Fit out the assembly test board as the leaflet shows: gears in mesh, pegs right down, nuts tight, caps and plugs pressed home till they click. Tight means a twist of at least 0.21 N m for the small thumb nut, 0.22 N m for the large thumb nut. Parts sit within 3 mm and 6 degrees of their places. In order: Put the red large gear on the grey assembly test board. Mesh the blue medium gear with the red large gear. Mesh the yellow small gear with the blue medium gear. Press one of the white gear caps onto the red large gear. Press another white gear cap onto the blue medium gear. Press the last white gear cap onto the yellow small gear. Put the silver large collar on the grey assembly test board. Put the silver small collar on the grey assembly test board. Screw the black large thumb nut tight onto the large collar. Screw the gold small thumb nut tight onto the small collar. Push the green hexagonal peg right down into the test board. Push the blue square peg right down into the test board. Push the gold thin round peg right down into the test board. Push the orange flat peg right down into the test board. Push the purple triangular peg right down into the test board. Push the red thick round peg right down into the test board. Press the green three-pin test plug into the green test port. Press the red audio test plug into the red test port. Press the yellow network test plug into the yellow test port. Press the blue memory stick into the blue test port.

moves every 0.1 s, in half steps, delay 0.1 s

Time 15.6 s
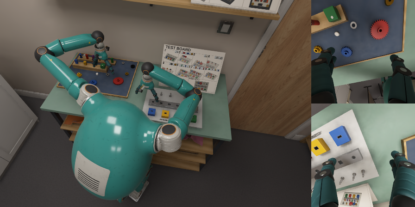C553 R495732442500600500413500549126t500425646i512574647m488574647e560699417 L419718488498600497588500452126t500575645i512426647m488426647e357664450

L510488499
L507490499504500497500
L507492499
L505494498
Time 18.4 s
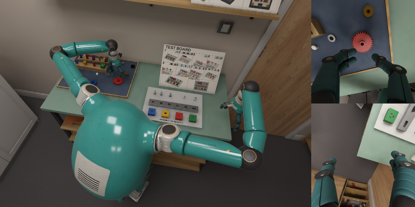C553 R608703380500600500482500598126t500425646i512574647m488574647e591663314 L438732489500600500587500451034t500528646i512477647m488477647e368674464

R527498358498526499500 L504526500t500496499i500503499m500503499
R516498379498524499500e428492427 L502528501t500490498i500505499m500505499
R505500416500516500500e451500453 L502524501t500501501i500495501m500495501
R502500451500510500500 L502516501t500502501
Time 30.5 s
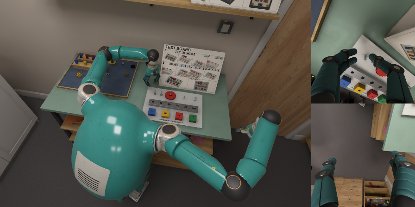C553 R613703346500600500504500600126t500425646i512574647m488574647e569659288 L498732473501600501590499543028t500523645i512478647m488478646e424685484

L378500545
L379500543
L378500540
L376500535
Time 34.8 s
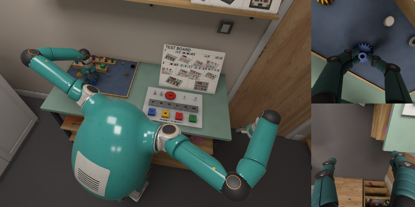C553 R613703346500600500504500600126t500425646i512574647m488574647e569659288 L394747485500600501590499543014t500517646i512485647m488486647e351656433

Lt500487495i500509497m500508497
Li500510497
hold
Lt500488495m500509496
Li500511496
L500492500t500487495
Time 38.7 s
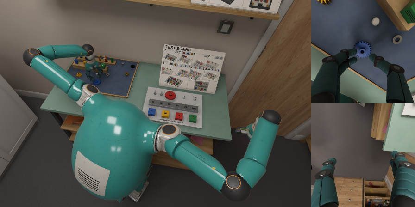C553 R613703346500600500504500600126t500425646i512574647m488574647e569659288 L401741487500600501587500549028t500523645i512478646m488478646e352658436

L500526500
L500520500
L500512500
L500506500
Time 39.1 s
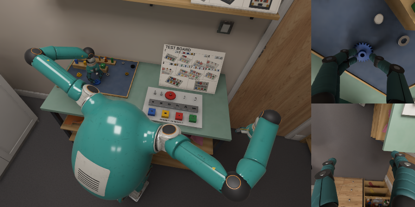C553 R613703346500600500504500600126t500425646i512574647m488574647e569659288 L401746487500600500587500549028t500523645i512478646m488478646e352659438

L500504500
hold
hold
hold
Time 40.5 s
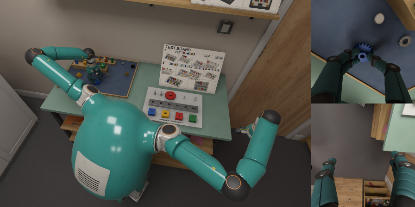C553 R613703346500600500504500600126t500425646i512574647m488574647e569659288 L401747487500600500587500549015t500517646i512484647m488485647e352659438

Lt500487495
Lt500487495m500509496
Li500511496
hold
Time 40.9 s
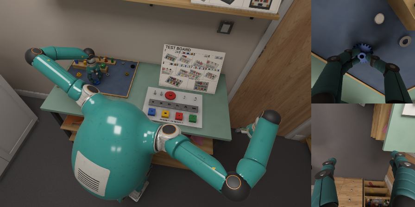C553 R613703346500600500504500600126t500425646i512574647m488574647e569659288 L401747487500600500587500549011t500514645i512485647m488486646e352659439

hold
L500482500t500487494m500509496
L504462500t500486494i500512495m500510496
L522442505500498500500
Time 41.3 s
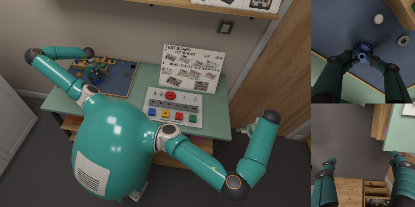C553 R613703346500600500504500600126t500425646i512574647m488574647e569659288 L401744487500600500587500549011t500514645i512486647m488486646e352659438

L544430508
L576434512500496500500
L605450512500494500500t500484493i500513495m500511496
L621468507499494502500i500514495m500512496
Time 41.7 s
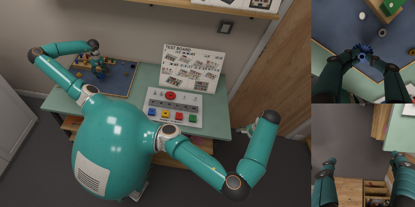C553 R613703346500600500504500600126t500425646i512574647m488574647e569659288 L414730489500600501586499552011t500514645i512486647m488486646e354660442

L628482499499494502500
L627492492500494500500m500512495e583552598
L627498485e594546587
L626498478500496500500e606542578
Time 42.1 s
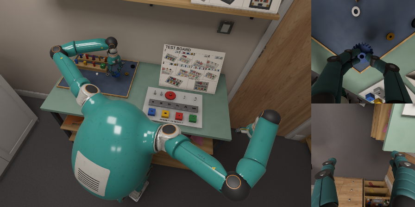C553 R613703346500600500504500600126t500425646i512574647m488574647e569659288 L442727489500600500583500555011t500514645i512486647m488486646e368673465

L624502469500494500500e612536566
L624500465500494500500e619524553
L623500462501494498500
L620502459501494498500
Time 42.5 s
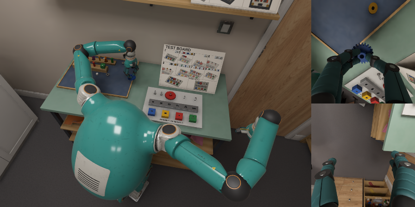C553 R613703346500600500504500600126t500425646i512574647m488574647e569659288 L470727482499600500581501559011t500514645i512486647m488486646e393681480

L620502456498494499500
L619502453500494500500
L618504450500496500500
L614510453501496498500
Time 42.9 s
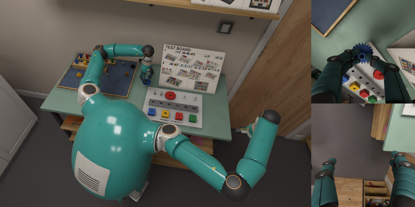C553 R613703346500600500504500600126t500425646i512574647m488574647e569659288 L496727472499600500578501562011t500514645i512486647m488486646e421684484

L606518455501496498500
L584526464
L557530474499498497500
L529524488
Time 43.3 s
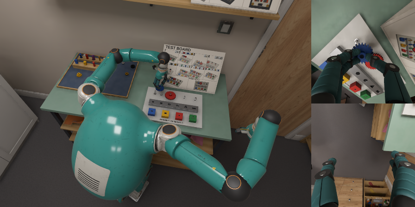C553 R613703346500600500504500600126t500425646i512574647m488574647e569659288 L517732464499600500577501564011t500514645i512486647m488486646e445686480

L508518498
L500510500500500500500
L500504500
L500502500
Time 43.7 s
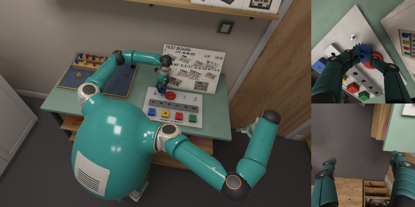C553 R613703346500600500504500600126t500425646i512574647m488574647e569659288 L520735463500600500576501565011t500514645i512486647m488486646e448688479

hold
hold
hold
L500504500504504502500
L499508497504508505500
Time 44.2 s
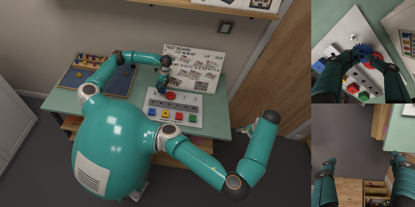C553 R613703346500600500504500600126t500425646i512574647m488574647e569659288 L520735463500600500576500565011t500514645i512486647m488486646e448688479

L499508497503506504500
L500510500502502501500
L500512500
L500514500
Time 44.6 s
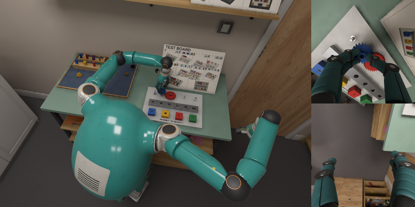C553 R613703346500600500504500600126t500425646i512574647m488574647e569659288 L520737463497600502579501562011t500514645i512486647m488486646e449689479

hold
hold
hold
L500508500
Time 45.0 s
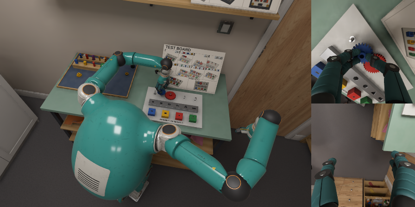C553 R613703346500600500504500600126t500425646i512574647m488574647e569659288 L520739463497600502579501562011t500514645i512486647m488486646e449690479

L500518500
L500522500
L500520500
L500520500
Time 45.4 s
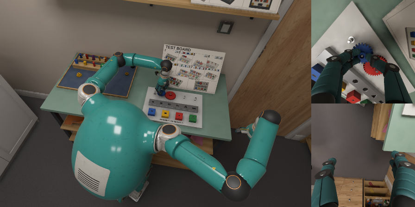C553 R613703346500600500504500600126t500425646i512574647m488574647e569659288 L520743463498600502579501562011t500514645i512486647m488486646e449691479

L500518500
hold
L500500500
hold
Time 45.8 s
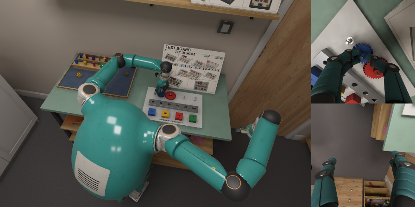C553 R613703346500600500504500600126t500425646i512574647m488574647e569659288 L520745463498600502579501562011t500514645i512486647m488486646e449693479

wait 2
Lt500492497i500507497m500506498
Lt500499500i500501500m500501500
Lt500501500i500499500m500499500
L500500500t500503500i500497500m500497500
Lt500503500i500496500m500496500
Lt500507500i500493500m500493500
Lt500508500m500494500
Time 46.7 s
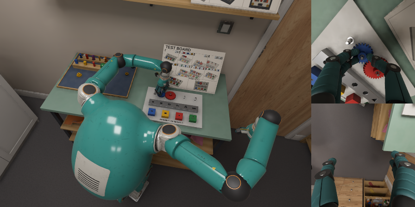C553 R613703346500600500504500600126t500425646i512574647m488574647e569659288 L520745463498600502579501562018t500518646i512482647m488482646e449693479

Lm500497500
Lt500502499i500499499m500499500
Lt500499500
L500490500t500499500
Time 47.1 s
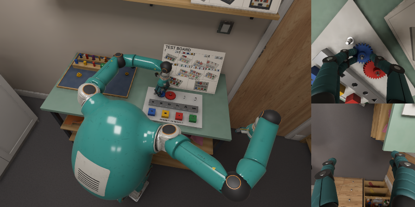C553 R613703346500600500504500600126t500425646i512574647m488574647e569659288 L520745463498600502579501562029t500524645i512477647m488478646e449693479

L500470500
L485454510
L456450526
L428458540
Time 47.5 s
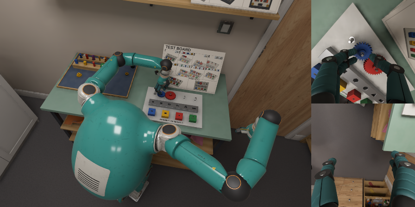C553 R613703346500600500504500600126t500425646i512574647m488574647e569659288 L519740463498600502579500562028t500523645i512478646m488478646e448690479

L408472552
L396486557
L391492557e384486512
L392496553
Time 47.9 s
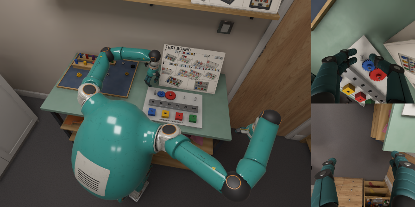C553 R613703346500600500504500600126t500425646i512574647m488574647e569659288 L499733474498600502579500562028t500523645i512478646m488478646e427687484

L391498550498502499500
L389500549
L387500548
L389500544
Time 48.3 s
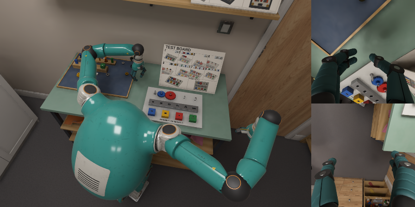C553 R613703346500600500504500600126t500425646i512574647m488574647e569659288 L474732485499600502579500561028t500523645i512478646m488478646e401684482

L388500542
L385500540500498500500
L382500536
L382500533500500500500
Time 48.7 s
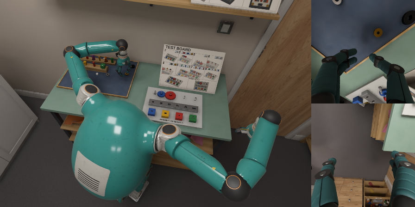C553 R613703346500600500504500600126t500425646i512574647m488574647e569659288 L449732494499600502579500561028t500523645i512478646m488478646e378680473

L383500530
L381500526500500500500
L382500524
L381500522500500500500
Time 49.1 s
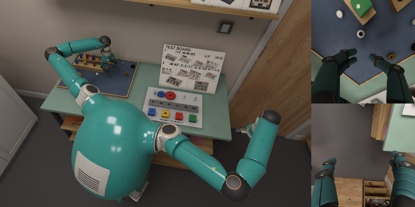C553 R613703346500600500504500600126t500425646i512574647m488574647e569659288 L422732501499600501579500561028t500523645i512478646m488478646e361671458

L380500515
L381502510500500500500e472466439
L379504509
L381508506501500498500
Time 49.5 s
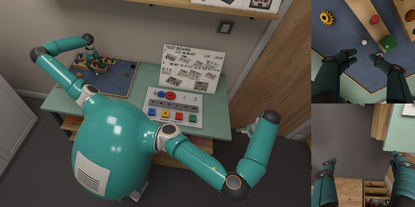C553 R613703346500600500504500600126t500425646i512574647m488574647e569659288 L392733504500600501579499561028t500523645i512478646m488478646e353660440

L385514501
L405518498500500500500
L429522496
L456522497
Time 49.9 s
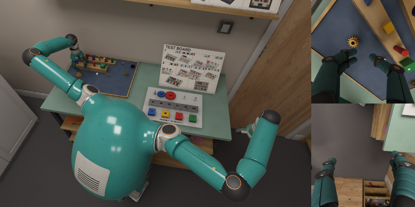C553 R613703346500600500504500600126t500425646i512574647m488574647e569659288 L369736504501600501579499561028t500523645i512478646m488478646e351656434

L478518499
L493514501
hold
hold
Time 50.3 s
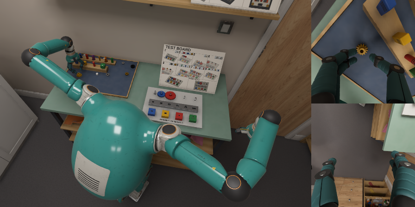C553 R613703346500600500504500600126t500425646i512574647m488574647e569659288 L365739504500600501579499561028t500523645i512478646m488478646e351657434

hold
hold
L500502500
hold
hold
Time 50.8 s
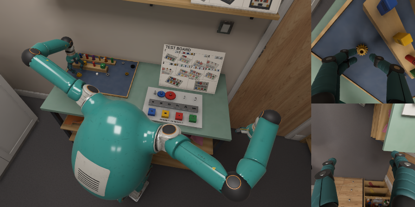C553 R613703346500600500504500600126t500425646i512574647m488574647e569659288 L365740504500600501579499561028t500523645i512478646m488478646e351657434

hold
L501510498
L499522497499500502500
L499528497497500501500
L498526499
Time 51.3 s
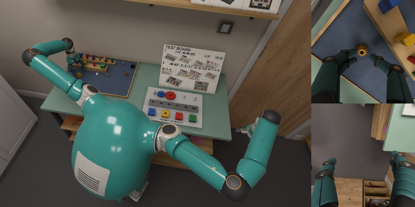C553 R613703346500600500504500600126t500425646i512574647m488574647e569659288 L365742504500600501579500561028t500523645i512478646m488478646e351657435

L500520500
L500512500
L500506500
hold
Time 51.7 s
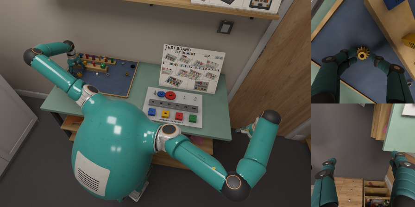C553 R613703346500600500504500600126t500425646i512574647m488574647e569659288 L365747504500600500579500561028t500523645i512478646m488478646e352658437

hold
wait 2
Lt500495500i500504500m500504500
hold
Lt500495500i500504500m500504500
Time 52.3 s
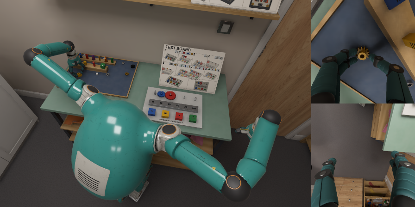C553 R613703346500600500504500600126t500425646i512574647m488574647e569659288 L365747504500600500579500561024t500521645i512479646m488480646e352658437

Lt500495500i500504500m500504500
Lt500495500i500504500m500504500
Lt500495500i500504500m500504500
Lt500501500i500504500m500505500
Lt500496498i500502499m500503499
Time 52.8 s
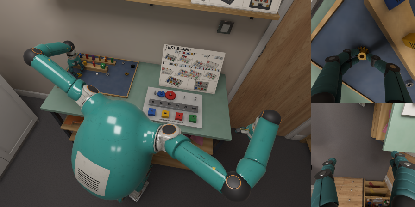C553 R613703346500600500504500600126t500425646i512574647m488574647e569659288 L365747504500600500579500561014t500515646i512484646m488484647e352658437

Lt500489495i500506497m500507497
L500502500t500482492i500510495m500510495
Li500512495m500511495
hold
